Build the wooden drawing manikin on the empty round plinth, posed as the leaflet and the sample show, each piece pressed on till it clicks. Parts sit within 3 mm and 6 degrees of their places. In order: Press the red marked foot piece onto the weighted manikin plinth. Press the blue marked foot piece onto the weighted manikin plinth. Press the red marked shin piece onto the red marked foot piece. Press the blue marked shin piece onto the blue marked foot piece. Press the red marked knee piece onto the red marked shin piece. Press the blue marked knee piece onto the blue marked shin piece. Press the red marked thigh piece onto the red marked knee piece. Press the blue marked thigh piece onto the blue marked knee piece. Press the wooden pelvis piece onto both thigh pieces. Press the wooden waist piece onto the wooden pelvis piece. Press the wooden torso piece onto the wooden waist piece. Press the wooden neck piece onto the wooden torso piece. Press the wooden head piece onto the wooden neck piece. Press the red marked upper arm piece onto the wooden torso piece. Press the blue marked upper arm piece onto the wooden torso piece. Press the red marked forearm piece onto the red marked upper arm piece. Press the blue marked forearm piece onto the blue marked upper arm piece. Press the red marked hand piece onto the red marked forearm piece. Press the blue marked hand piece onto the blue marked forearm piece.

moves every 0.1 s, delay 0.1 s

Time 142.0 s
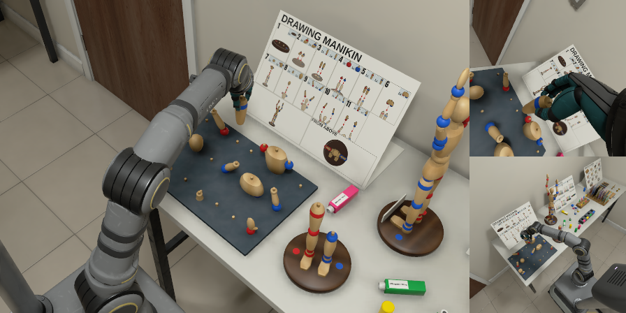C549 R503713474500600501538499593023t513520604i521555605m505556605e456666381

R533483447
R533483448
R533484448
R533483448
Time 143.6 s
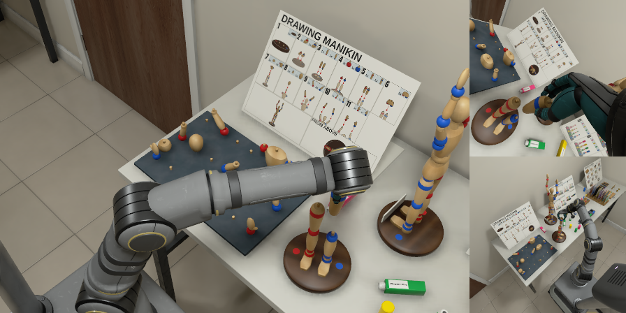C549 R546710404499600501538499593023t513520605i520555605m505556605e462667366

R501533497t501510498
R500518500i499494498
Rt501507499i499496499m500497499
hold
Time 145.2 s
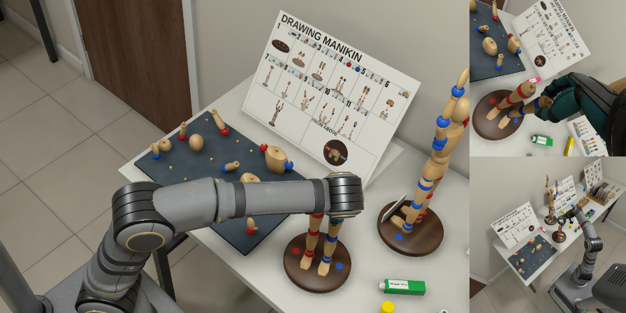C549 R546720404501600497538502592023t513520604i520555605m505556605e462666366

hold
Rt501512497i499494498m500495498
Rt502517496i499491498m500493497
R501501500500500501500
R501503500m500493497
R501505500i498491497
R500506500
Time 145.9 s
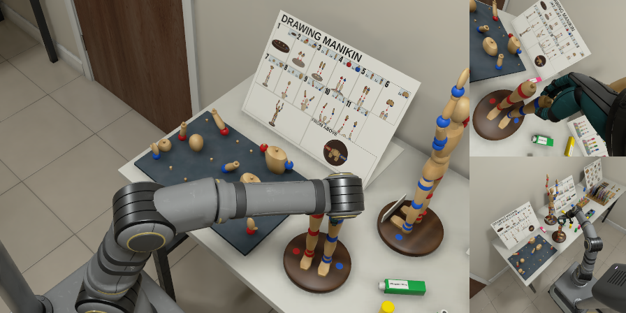C549 R546720404501600497538502592022t513521604i520554605m506555605e462666366

R500508500t502519494i498490496m499492497
R500509500t502522493i498489496m499491497
R501511500t502524492i498488496m499490497
R501512500m500490497
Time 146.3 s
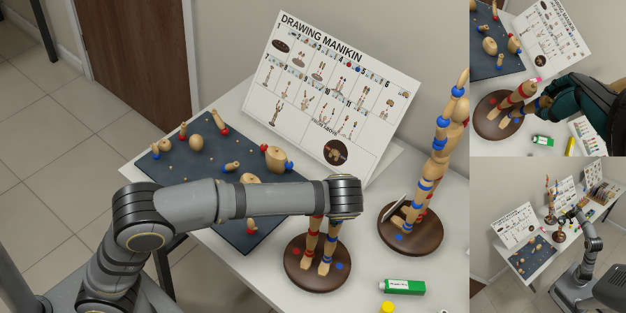C549 R546721404501600498538502592021t513521604i520554605m505555604e462666366

R501500501500500500500i498489497
R501500500m500490496
hold
hold
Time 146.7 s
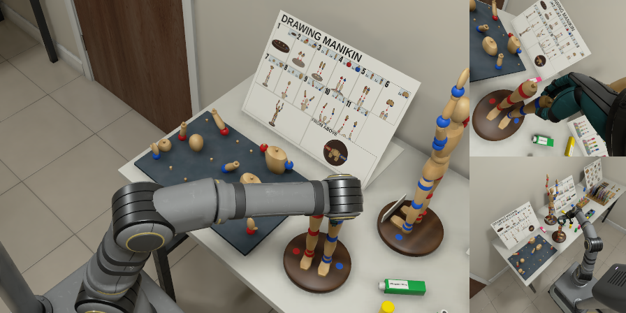C549 R546721404501600498538502592021t512521604i520554605m505555605e462666366

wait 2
Rt502521493i499489496m500490496
Rt501510498i499495499m500496499
Rt500499500i500501500m500501500
Rt500499500
Rt500499500i500502500m500502500
R500501500t500499500i500502500m500502500
Rt500497500i500504500m500504500
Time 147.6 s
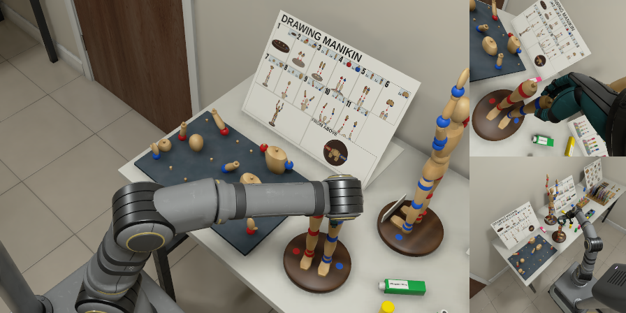C549 R546721404501600498538502592026t512518604i520557605m504557605e462666366

Rt500494500i500507500m500507500
Rt500496500m501505500
hold
Rm501501500
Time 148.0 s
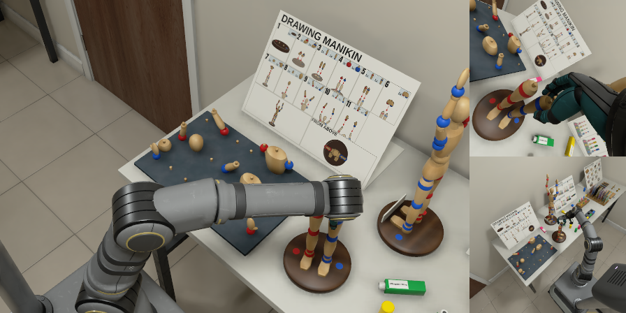C549 R546721404501600498538502592037t512514604i520563605m505563605e462666366

hold
R501499500t500501500
R500492500
R500481501t500499500i500501500m500502500
R495469508500502500500t500493500i500507500m500507500
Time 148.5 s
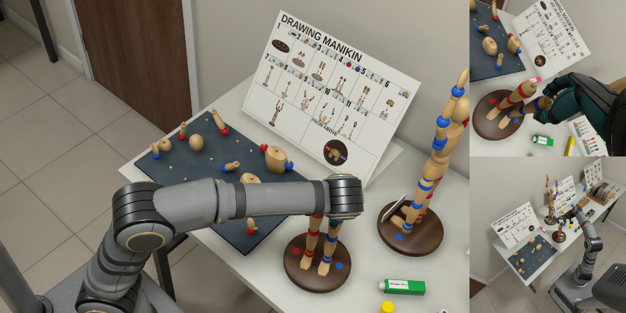C549 R546718404501600497538502592037t512514604i520564605m505564605e461666366

R488462518500504501500
R477475530500506501500m500505500
R469496539500507500500
R465518544501508500500
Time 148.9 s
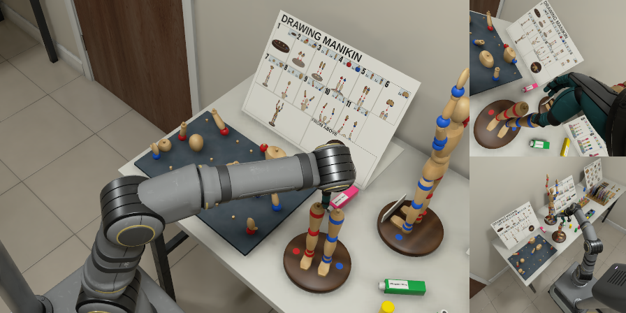C549 R539710413501600497544502590050t512508604i520571605m506571605e455664368

R465529545501509500500
R466534544501509501500
R466535543501509501500
R466536543501509500500
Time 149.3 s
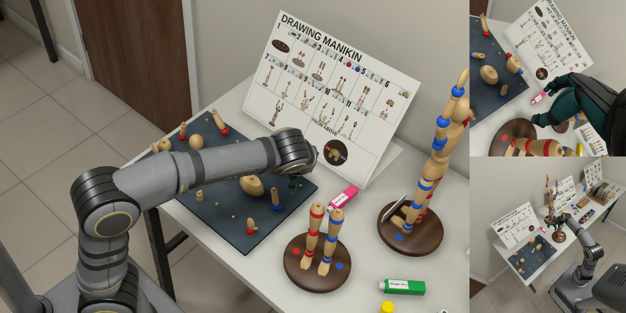C549 R525723431500600499555501583051t512508604i520571605m506571605e447662370

R466536543501509500500
R467536542500509500500
R468537541500509500500
R470539539501508500500
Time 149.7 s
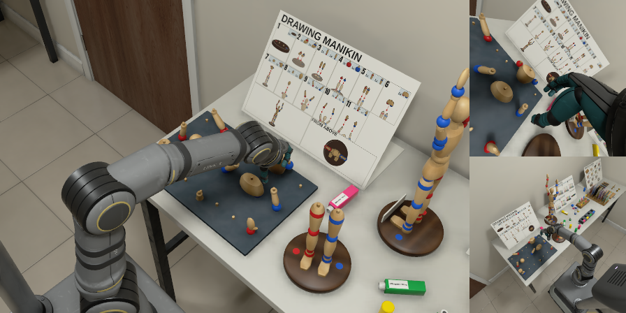C549 R514735445500600498564502577051t512508604i520571605m506571605e446663372

R473542535501507500500
R480539526501505500500
R488533515501503500500
R495521506501502500500
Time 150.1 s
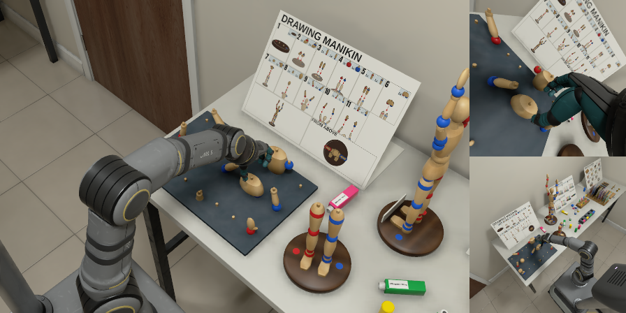C549 R506749455500600499569501573051t512508604i520571605m506571605e452664377

R498511502
R500503500
hold
hold
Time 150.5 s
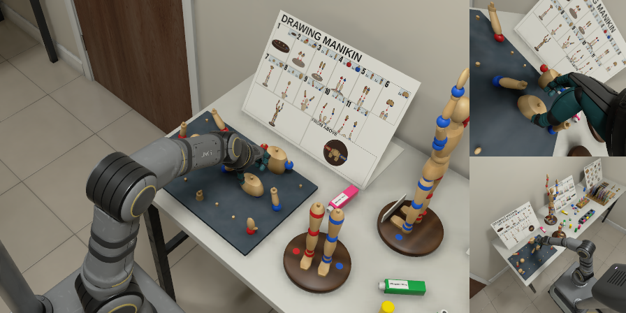C549 R505751456500600500569501572051t512508604i520571605m506571605e453665379

hold
R502505500
R503512500501500500500
R502518500
R501520500501499500500t500503500i500497500m500497500
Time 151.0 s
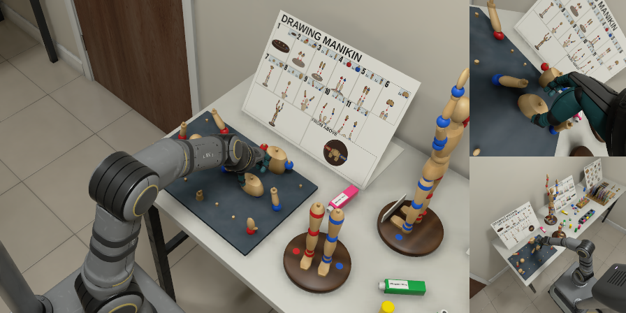C549 R506756456500600500569500572051t512508604i520571605m506571605e454665380

R501519499t501507500
R501515499t500503500i500498500m500498500
R500508500t501508500i500496500m500497500
Rt500499500i499500500m500500501
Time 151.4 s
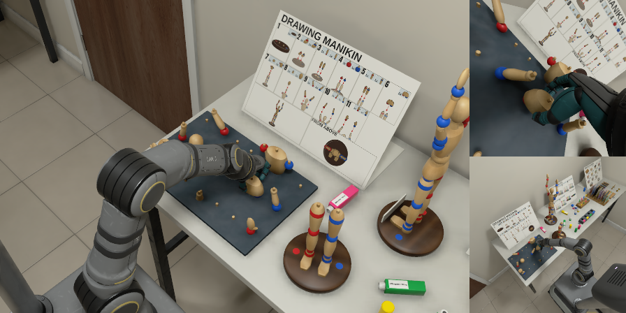C549 R506761456500600501569500573043t513512604i520568605m505568605e456666382

Rt500498500i500501500
Rt500501500i500497500m500498500
Rt500504500i500495500m500494500
Ri500495500
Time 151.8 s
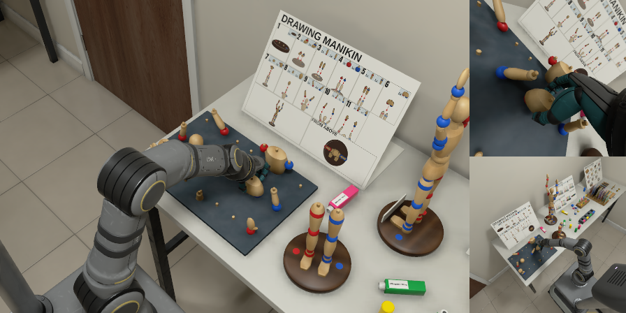C549 R506761456500600501569500573039t513513604i520565605m505566606e456666383

Rt500501500i500495500m500494500
Rt500501500i500499500m500499500
Rt501511498i500495499m500495498
Rt502523495i499491498m500491497
